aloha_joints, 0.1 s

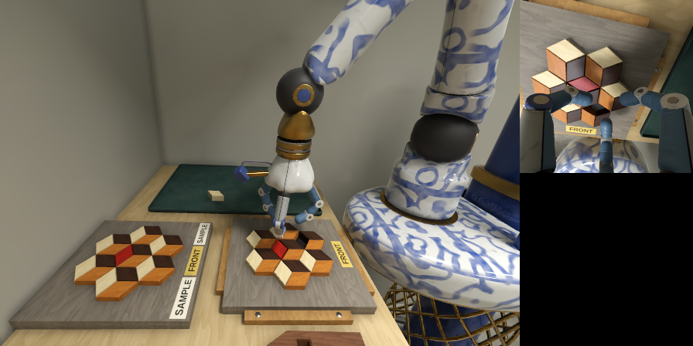R joints -45 17 -35 130 15 37 109, 386 81 56, 0 0 -100, -33 -94 0, 42, tips 0 -30 133, 25 14 133, -25 14 132. Torso joints 510. Base. Camera 462 467 338, -5 -91 -41, -100 3 5
[-0.791, 0.293, -0.603, 2.268, 0.267, 0.649, 1.905, 0.30, 0.000, -0.030, 0.133, 0.025, 0.014, 0.133, -0.025, 0.014, 0.132, 0.510, 0.000, 0.000, 0.000]

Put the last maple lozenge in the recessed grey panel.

[-0.598, 0.360, -0.554, 2.155, 0.285, 0.696, 1.567, 0.30, 0.000, -0.030, 0.133, 0.026, 0.015, 0.133, -0.024, 0.014, 0.132, 0.510, 0.000, 0.000, 0.000]
